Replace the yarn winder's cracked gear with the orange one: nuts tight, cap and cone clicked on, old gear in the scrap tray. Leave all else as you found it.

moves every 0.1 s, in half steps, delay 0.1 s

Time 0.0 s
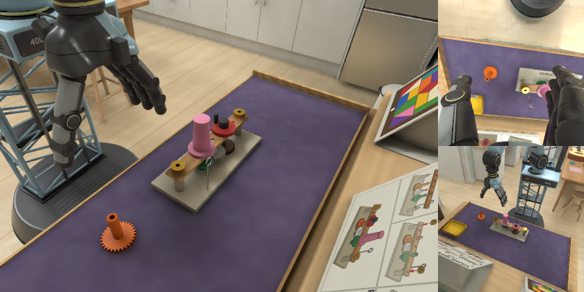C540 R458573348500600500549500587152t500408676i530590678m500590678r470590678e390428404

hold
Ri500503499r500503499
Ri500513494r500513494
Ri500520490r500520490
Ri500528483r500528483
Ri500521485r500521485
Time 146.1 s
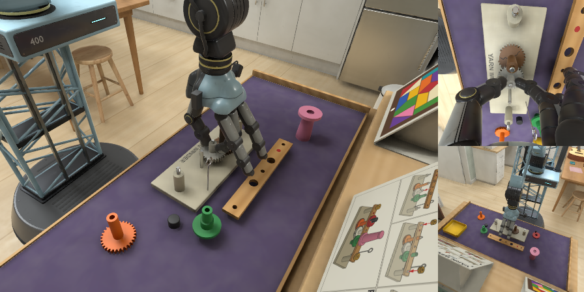C540 R501603374500600500583500444012t500481675i530606671m500517677r470608670e436445411

R500444500i500497502r500497502
R498434500
R491434495i500499500r500500499
R479444487i500500499r500501499
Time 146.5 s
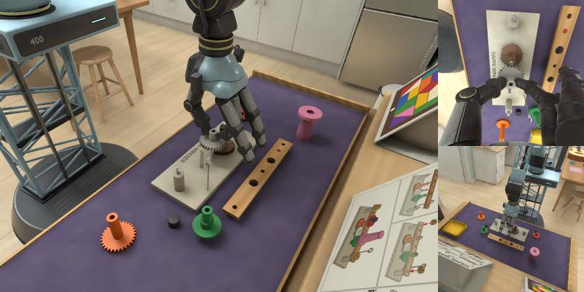C540 R501593374500600499583499444012t500481675i530601674m500516677r470606672e431440415

R456456467r500499500
R432466451500500500500i500497501r500495503
R412478440i500495502
R408488437500500498500r500495503
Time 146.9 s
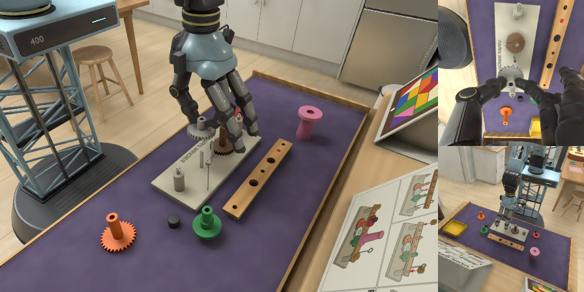C540 R493583368500600499583499444012t500481675i530599674m500516677r470604672e423434416

R408500437
R408510437
R410526439
R416540440498500500500
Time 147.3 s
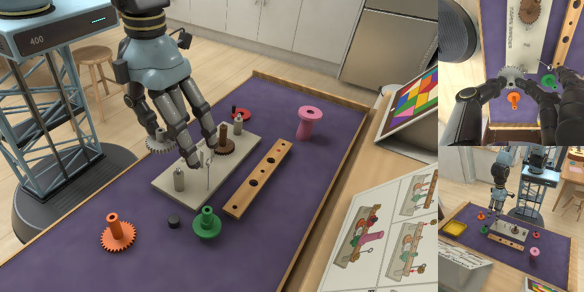C540 R471583354502600499583498444012t500481675i530595676m500516677r470600675e411431410

R426562450
R440576460
R463582472
R479576485
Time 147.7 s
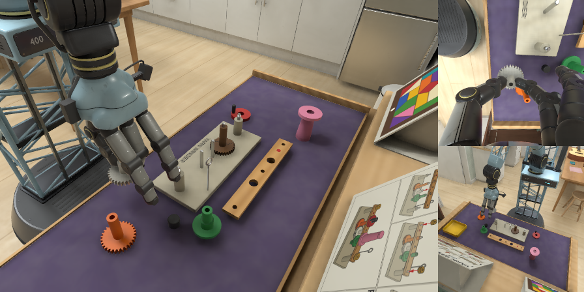C540 R458594345502600499583498444012t500481675i530595676m500516677r470599675e410435402

R493554495
R498532500t500508497m500488495
R500514502t500503499m500496499
Rt500499500m500501500
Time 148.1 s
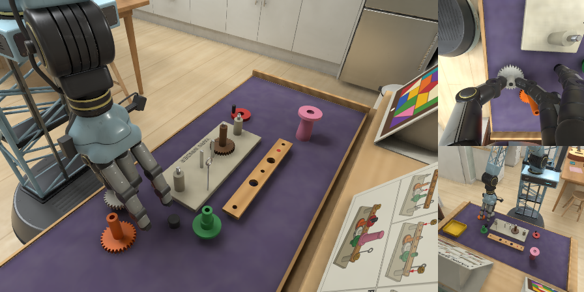C540 R456606343502600499583498444012t500481675i530595676m500517677r470599675e413441395

hold
Rt500499500
Rt500499500m500501500
Rt500497500m500503500
Rt500495500m500505500
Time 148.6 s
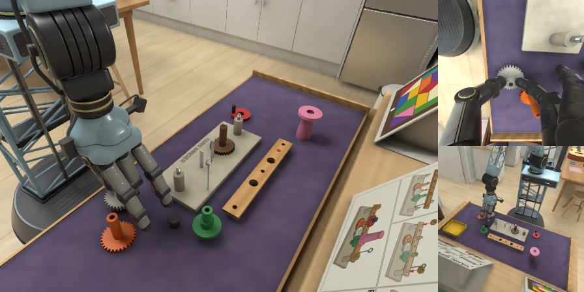C540 R456607344502600499583498444018t500478675i530595676m500519678r470599675e413441395

Rt500496500m500503500
Ri500513493m500502500r500511493
Ri500517491m500501500r500514491
Ri500517490m500502500r500515490
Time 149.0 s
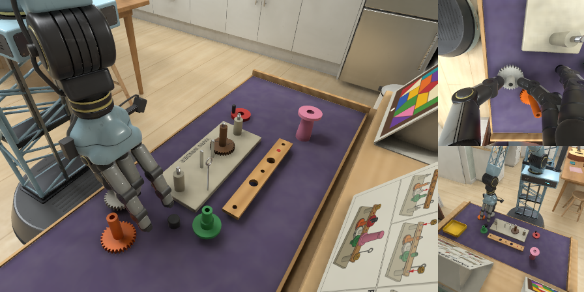C540 R456607344502600499583498444025t500474675i530605671m500523678r470607670e413441395

Ri500515490r500515489
Ri500513490r500512491
Ri500510492r500508493
R500496500
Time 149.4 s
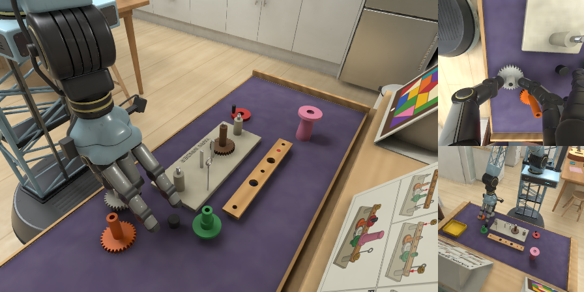C540 R456607343502600499583498444026t500474675i530622659m500524678r470623658e413441395

R500482500r500502498
R500464500t500497500m500502500r500503497
R505444503i500501499r500503497
R512430510r500505496
